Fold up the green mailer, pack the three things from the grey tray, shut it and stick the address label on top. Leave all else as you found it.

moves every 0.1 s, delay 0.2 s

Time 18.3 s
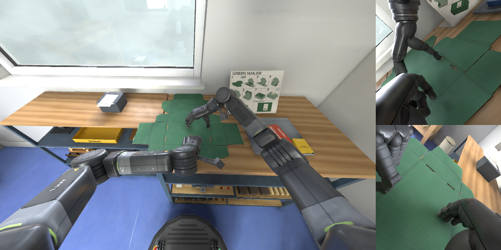C547 R516625364497600507400497501092t515493624i521601625m504600625r488601622l472600605e578590298 L511625325504598518479518404039t516491613i515418614m506457574r490460566l478461559e426597293 E500542

L500507495
L499508503
L499505510
Rt500505502 L499500511502500499500e498495502
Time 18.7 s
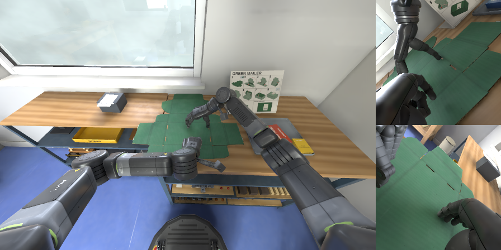C547 R516625364497600507400497501092t515493624i521601625m504600625r488601622l472600605e578590298 L512626322504598518479519404036t515488612i515418614m506457574r490460566l478461559e426598292 E500542

L499498506507500498500t500501501
L498496502513500497500
L498494500517500497500
Rt501503501i500498501m500501500 L498493500519500496500
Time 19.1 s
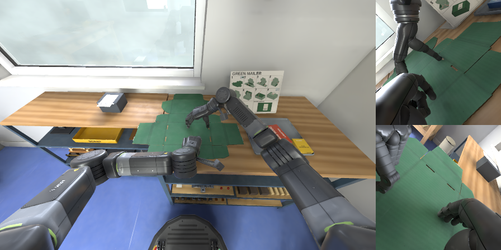C547 R516625364497600507400497501091t514494625i521601625m504600626r488601622l472600605e578590299 L512626325506597524479525405038t516490613i515418614m506457574r490460566l478461559e425598292 E500542

Rt501507501i500496501m500499500 L499491499520500496500t499497499e495505495
Rt501508502i500495501m500498500 L499491498520500495500e496504495
L499491498519499495500t498495499
Rt501508502 L498492499519499495500t498495499
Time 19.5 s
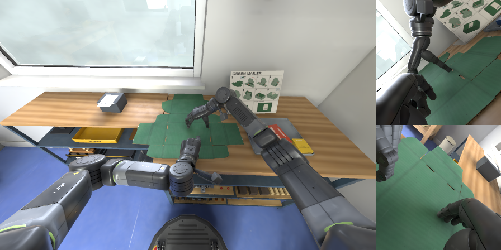C547 R516625364498600507400497501091t514493624i521599626m504599625r488601622l472600605e578590298 L512622324510587548481549415039t516492613i515418614m506457574r490460566l478461559e423600290 E500542

Rt501507502 L498491499520500496500
Rt501506501i500498500 L499491501517500497500t499495498
L499489504510500498500
Rt501505501 L499487508503500499500e500493506
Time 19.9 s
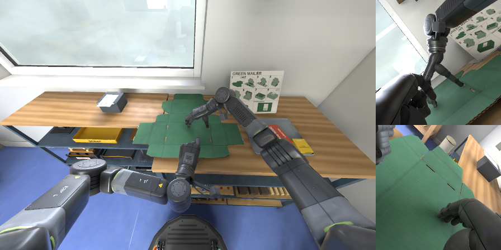C547 R516625364498600507400498501091t514493624i521599626m504599625r488601622l472600605e578590299 L511619323515571569485571431038t515490613i515418614m506457574r490460566l478461559e422603287 E500542

Ri500499501m501500501 L500486511498500500500t498495498
Rt501503502 L500488511497500501500
hold
Rt501505501i500499500
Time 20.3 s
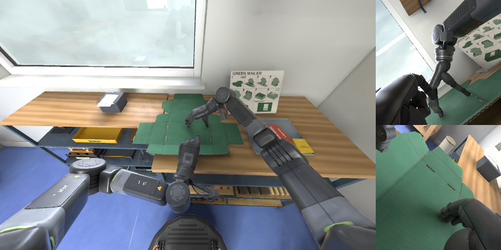C547 R516625364497600507400497501091t514493624i521599626m503599625r488601622l472600605e578590298 L511614324516569571485572433037t515489612i515418614m506457574r490460566l478461559e422601289 E500542

Rt501507502i500498500 L499499504500499500500
hold
Rt501506501 L500498504t498497500
L500497505500500500500
